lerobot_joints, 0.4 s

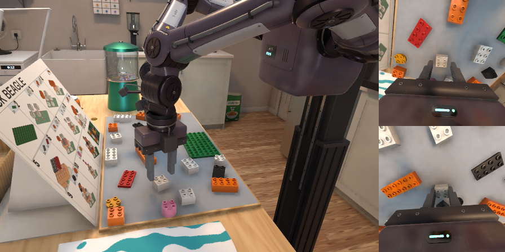R joints 107 12 -127 87 -57 18 -6, 510 -59 34, 0 0 -100, -14 -99 0, 30. L joints 108 31 -125 91 -64 14 77, 524 181 53, 0 -1 -100, -95 -31 0, 44. Torso joints 782. Base. Camera 614 698 410, -26 -87 -41, -96 27 5
{"right_j1.pos": 106.8, "right_j2.pos": 11.6, "right_j3.pos": -126.9, "right_j4.pos": 87.5, "right_j5.pos": -57.1, "right_j6.pos": 17.6, "right_j7.pos": -6.1, "right_grip.pos": 28, "left_j1.pos": 107.7, "left_j2.pos": 31.1, "left_j3.pos": -125.0, "left_j4.pos": 91.4, "left_j5.pos": -63.7, "left_j6.pos": 14.4, "left_j7.pos": 77.0, "left_grip.pos": 40, "t1.pos": 782.1, "forward.pos": 0.0, "left.pos": 0.0, "turn_left.pos": 0.0}

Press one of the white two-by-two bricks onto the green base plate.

{"right_j1.pos": 111.7, "right_j2.pos": 17.0, "right_j3.pos": -122.9, "right_j4.pos": 103.7, "right_j5.pos": -59.8, "right_j6.pos": 14.0, "right_j7.pos": -1.8, "right_grip.pos": 0, "left_j1.pos": 107.8, "left_j2.pos": 31.2, "left_j3.pos": -125.0, "left_j4.pos": 91.5, "left_j5.pos": -63.7, "left_j6.pos": 14.4, "left_j7.pos": 77.0, "left_grip.pos": 40, "t1.pos": 782.1, "forward.pos": 0.1, "left.pos": 0.0, "turn_left.pos": 0.0}
